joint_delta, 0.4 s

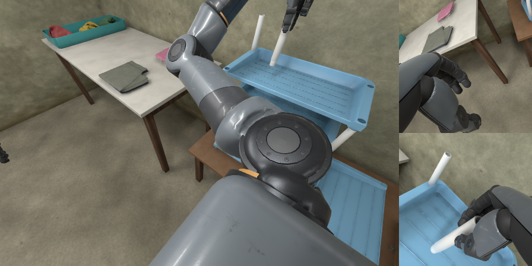R joints 82 34 66 97 -71 -100 -27, 257 -659 1236, 0 -1 -100, 20 -98 1, 12, tips 18 34 123, 25 63 124, 6 61 124, -14 42 56. L joints 71 64 -58 94 105 -62 -24, 635 142 1030, 0 -1 -100, -42 91 0, 46, tips 17 -15 123, 26 -78 124, 6 -78 124, -15 -78 121. Torso joints 646. Base. Head -50 50. Camera 102 -59 1396, 41 -49 -77, -77 -64 0

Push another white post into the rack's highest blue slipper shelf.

R501504502501501499496488t508546472i498472487m500474484r500500500 L500504500509498502505501t500501500i500500500m500500500r500499500 B569503546 E500500
